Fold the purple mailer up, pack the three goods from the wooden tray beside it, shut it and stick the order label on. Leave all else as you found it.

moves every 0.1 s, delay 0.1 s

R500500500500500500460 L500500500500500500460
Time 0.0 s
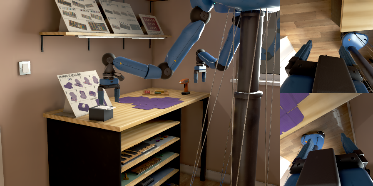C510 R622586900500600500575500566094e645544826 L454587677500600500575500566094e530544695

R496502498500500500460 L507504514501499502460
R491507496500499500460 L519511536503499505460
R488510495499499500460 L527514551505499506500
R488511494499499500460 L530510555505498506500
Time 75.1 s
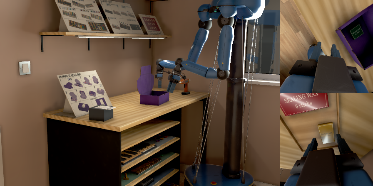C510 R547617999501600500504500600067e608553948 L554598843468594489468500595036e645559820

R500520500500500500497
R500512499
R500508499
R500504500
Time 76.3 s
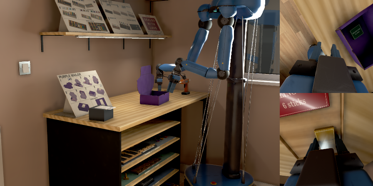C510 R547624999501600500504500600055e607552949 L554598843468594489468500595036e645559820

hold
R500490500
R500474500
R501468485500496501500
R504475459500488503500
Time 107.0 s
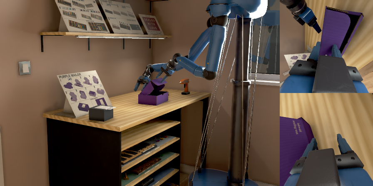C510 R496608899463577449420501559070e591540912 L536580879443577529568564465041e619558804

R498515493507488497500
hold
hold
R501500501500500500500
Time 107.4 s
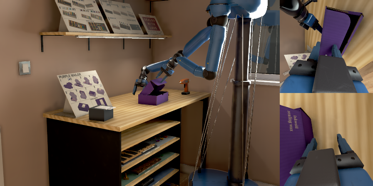C510 R495613897472582450412499547070e584534912 L536580879443577529568564465041e619558804

hold
hold
R503506496 L495504500501501501500
R507511492 L492508500501502502500
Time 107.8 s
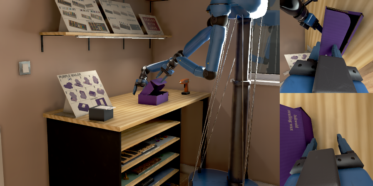C510 R495613897472582450412499547070e584534912 L536580879442576529568564465041e619558804

R506510494 L493512500501502503500
R503506497 L496516500502501504500
R503506498 L498525499503500505500
L498532499503500507500
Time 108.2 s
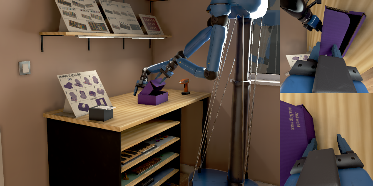C510 R497615895471582450412498547068e584534912 L535583879438571533563570466042e623558800

L497538500503499508500
L496540500504499508500
L495538501503500507500
L494532501502500506500
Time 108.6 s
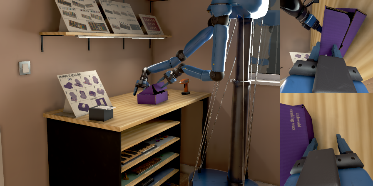C510 R495615896470582451412497548066e583533912 L539593877428558539551582473042e630559791

L494523501
L494513502499499498505
L496505501496498492500
L498501500493498486521
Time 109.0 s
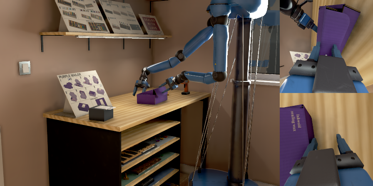C510 R495615896471582450412498548067e583533912 L541599876427555540548583473041e632559789

L499503500491499484500
L499508500492499485500
L497509501495499490500
hold
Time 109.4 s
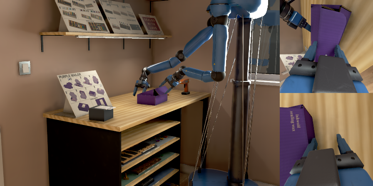C510 R495615896471582450412498548068e584533912 L544600874440572533564569465061e629559792

hold
L493503503499499499500
hold
hold
L496487502500499499493
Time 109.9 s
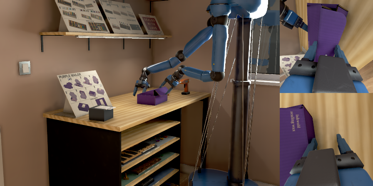C510 R496615896471582450412498548068e584533912 L544600874441574532565567465061e629559793

L500472500
L506466497499499500500
L510464495
L512463494
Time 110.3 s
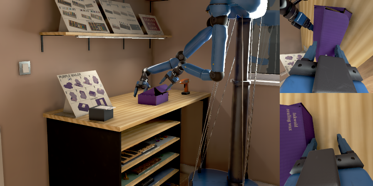C510 R497617895473582450412500547070e585535911 L546589873441574531565567465054e629559792

L511467494
L506480497
hold
hold
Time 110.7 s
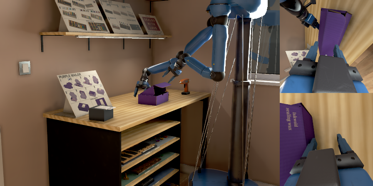C510 R497616895472582450412499547070e585535911 L549577871441574531565567465054e629559792

hold
R500498499500501499500 L492496502504501506500
R500497499 L484494504507501512500
R501499499 L485506505
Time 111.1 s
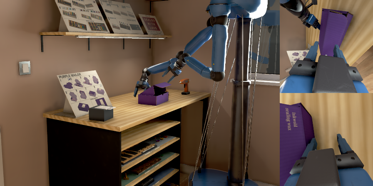C510 R497616895473582450412500548070e585535911 L547577872437569535561572467054e631559791

R501502499 L489519505500500500500
L491524505498500496500
L491522506497500494488
L491521505497500494500
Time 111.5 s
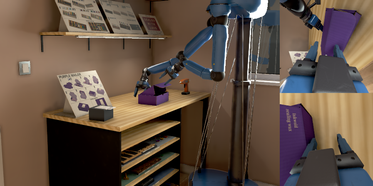C510 R497616894473582450412500548070e585535911 L542584874437569535561572467054e628559794

L492518504497500494500
L494512503498500496500
L494507503499500498500
L492504504500500501500
